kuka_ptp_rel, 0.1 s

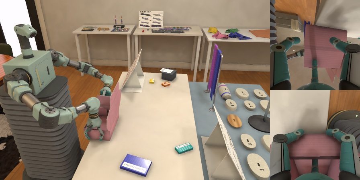R joints 77 37 -96 101 -135 99 67, 480 -190 20, 0 -6 -100, -85 52 -3, 70, tips 0 -43 146, 37 22 146, -37 22 146. L joints 35 50 -53 96 -67 60 29, 450 114 76, 5 -95 -31, 78 23 -58, 93, tips 0 54 146, 47 -27 146, -48 -28 147. Torso joints 348. Base. Camera 896 -1203 942, -13 86 -48, 99 14 -2

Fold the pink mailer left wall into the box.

R: GRIP(88.7)
L: PTP_REL {A1 0.92, A2 -0.92, A3 -0.77, A4 0.26, A5 -1.25, A6 -0.41, A7 0.21}
L: GRIP(94.2)
